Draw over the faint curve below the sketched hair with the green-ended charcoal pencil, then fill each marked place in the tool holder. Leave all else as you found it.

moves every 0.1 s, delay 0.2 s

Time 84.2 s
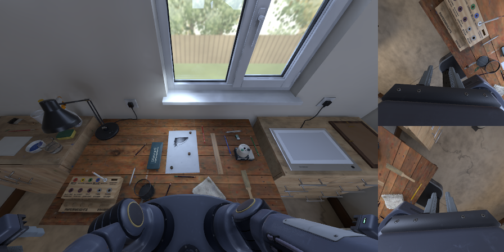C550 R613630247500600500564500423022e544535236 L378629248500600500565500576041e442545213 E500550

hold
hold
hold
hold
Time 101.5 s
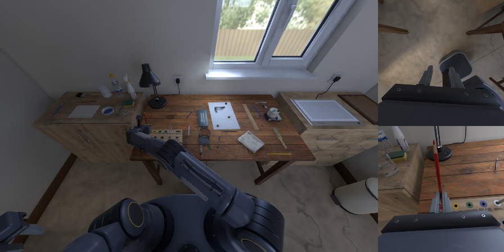C550 R422674398500558582600500500006e480608307 L378630250500600500565500576041e442544214 E500550

R501499498502500500500
hold
hold
R501502496507500500500
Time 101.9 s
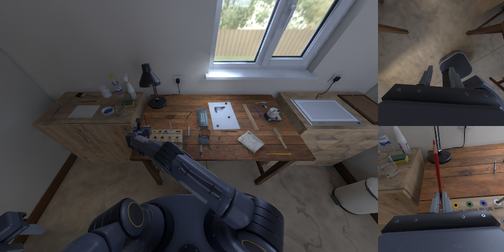C550 R423674397500553585600500500006e478608304 L378630250500600500565500576041e442544214 E500550

R501505493513500500500
R500508492512500500500
R501509495509500500500
R501511497506500500500
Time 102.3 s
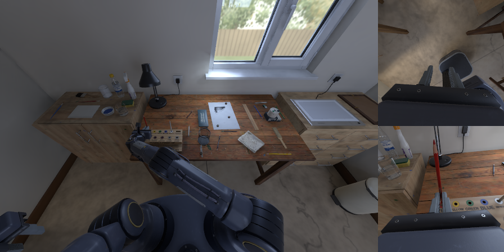C550 R422676395500543590600500500006e475610300 L378630250500600500565500576041e442544214 E500550

R501510498503500501500
R501508499
R501506500500500500516
hold
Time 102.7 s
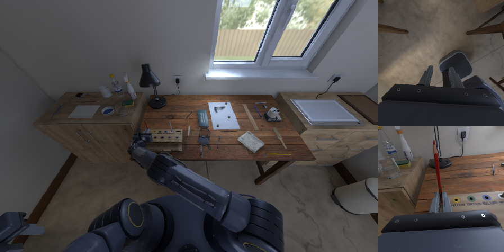C550 R423681394500536593600500500006e473616297 L378630250500600500565500576041e443544214 E500550

hold
R500499499
hold
hold
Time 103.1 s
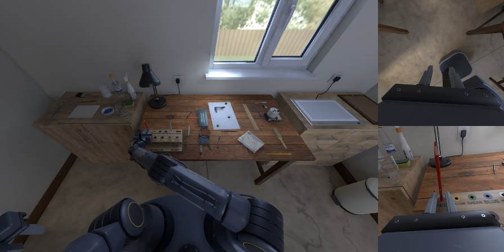C550 R423682394500536593600500500022e473618297 L378630250500600500565500576041e442544214 E500550

hold
hold
hold
hold
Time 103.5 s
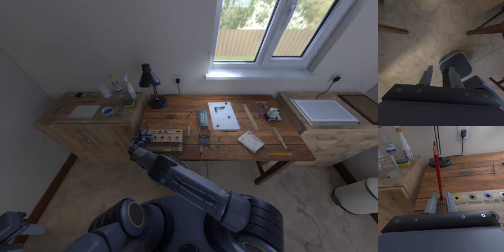C550 R422682394500536593600500500022e473618297 L378630250500600500565500576041e442544214 E500550

hold
hold
hold
hold
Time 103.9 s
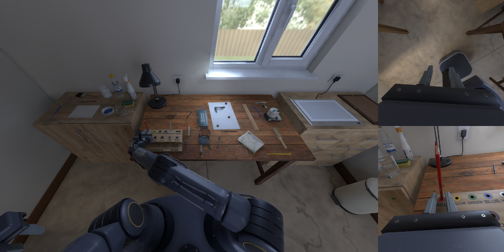C550 R422682394500536593600500500022e473618297 L378630250500600500565500576041e442544214 E500550

hold
hold
hold
hold
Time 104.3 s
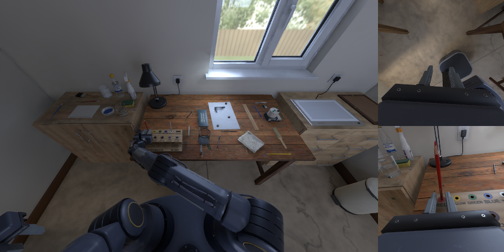C550 R422682394500536593600500500022e473618297 L378630250500600500565500576041e442544214 E500550

R502497497
R503490486e497479492
R506481474498500500506
R518474476493500500500
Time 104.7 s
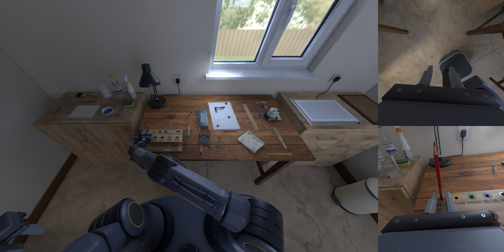C550 R423681393500536593600500500022e473617297 L378630250500600500565500576041e442544214 E500550

R530471485487500500513
R542469494483500500500
R549471498480500500503
R554477498480498500500
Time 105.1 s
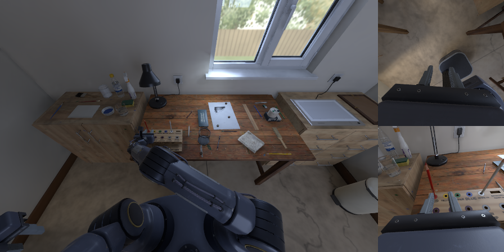C550 R431670385500548588600500500035e474595292 L378630250500600500565500576041e443544214 E500550

R556486496482495499500
R558494494483493499500
R560499492484491499500
R562501491485491498500
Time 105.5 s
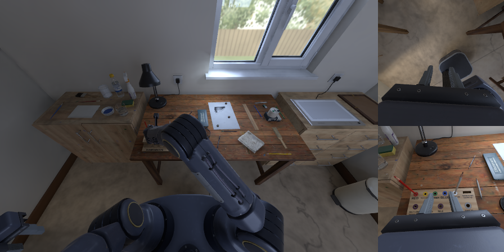C550 R454662383496570571600500506038e493569300 L378630250500600500565500576041e442544214 E500550

R563502490485491497500
R561502491485490497500
R563501491485490497500
R563501490486490496500
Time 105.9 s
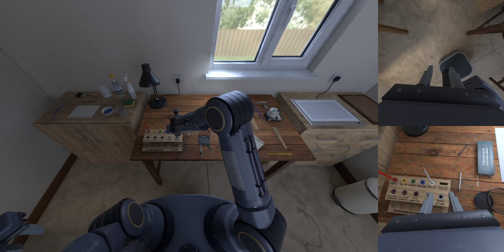C550 R477662379490583555598500518038e520557308 L378630250500600500565500576041e442544214 E500550

R564501489486490495500
R564500490485490495500e566509503
R563500490485490495500e557510499
R562500490486491494500e545509495
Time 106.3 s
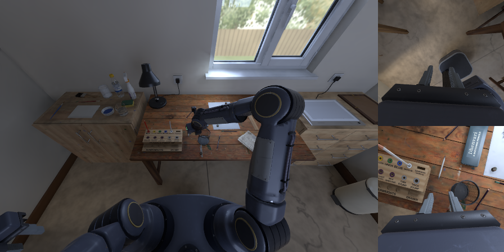C550 R507663374489594532594499534038e552556314 L378630250500600500565500576041e442544214 E500550

R563500489487490493500
R562500490487490493500
R564500490487490492500
R563499490488490492500
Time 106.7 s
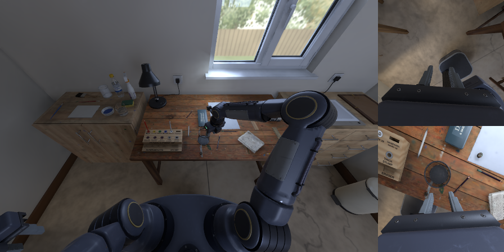C550 R533663370494599511588500548038e572560311 L378630250500600500565500576041e442544214 E500550

R563499490488490491500
R563502490489488491500
R563505490490486491500
R562507490492484491500e515508498
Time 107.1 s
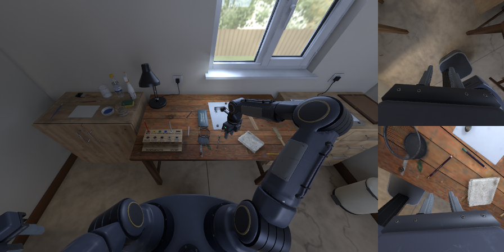C550 R561663366506600492579500561038e581562309 L377630250500600500565500576041e442544214 E500550

R563510489493481491500e516509497
R562512489493480491500
R561512490494480491500
R562511490495479490500
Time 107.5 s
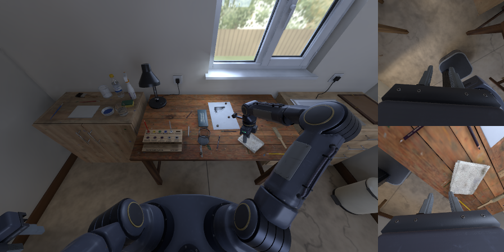C550 R585666362519597484564500577038e588566308 L377630250500600500565500576041e442544214 E500550

R561511490496480490500
R561511491497480490500
R562512492497479489500
R560512492498480489500e515508493
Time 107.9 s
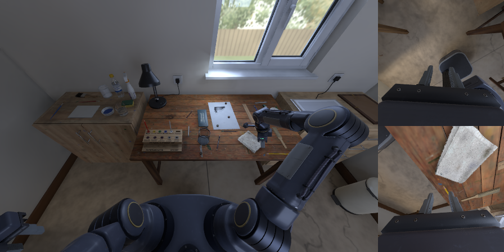C550 R615672357539591486535500594038e593568306 L377630250500600500565500576041e442544214 E500550

R555512493499482491500
R544514495500487493500
R529514498500492496500
R517511499501496498500
